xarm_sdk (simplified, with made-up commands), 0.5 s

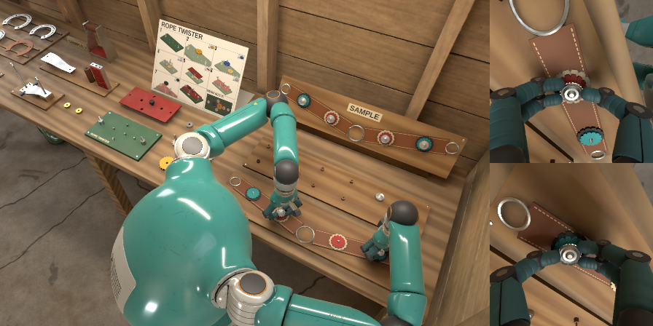R 520 -201 879, -1 0 -100, -100 5 1, 21, tips 0 -22 129, 12 16 131, -12 16 131. L 305 34 877, -2 0 -100, -100 -7 2, 21, tips 0 21 130, 12 -16 130, -12 -19 131. Base. Camera 1 -492 1949, 20 57 -80, 93 -37 -3
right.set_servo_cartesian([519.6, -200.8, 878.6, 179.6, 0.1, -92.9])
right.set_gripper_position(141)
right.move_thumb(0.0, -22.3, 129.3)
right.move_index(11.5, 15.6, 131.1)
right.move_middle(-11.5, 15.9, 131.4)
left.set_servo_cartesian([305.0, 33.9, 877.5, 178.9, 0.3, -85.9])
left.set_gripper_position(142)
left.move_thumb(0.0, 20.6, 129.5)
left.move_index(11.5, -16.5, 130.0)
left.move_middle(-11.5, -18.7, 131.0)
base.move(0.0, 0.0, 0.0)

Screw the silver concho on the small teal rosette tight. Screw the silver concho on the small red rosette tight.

right.set_servo_cartesian([522.3, -197.8, 877.6, 179.7, -0.3, -157.5])
right.set_gripper_position(43)
right.move_thumb(0.0, -9.3, 123.3)
right.move_index(11.5, 1.6, 123.1)
right.move_middle(-11.5, 1.9, 123.3)
left.set_servo_cartesian([304.1, 34.8, 877.4, 179.3, -1.0, -150.8])
left.set_gripper_position(43)
left.move_thumb(0.0, 10.6, 125.5)
left.move_index(11.5, -7.5, 125.1)
left.move_middle(-11.5, -7.7, 125.0)
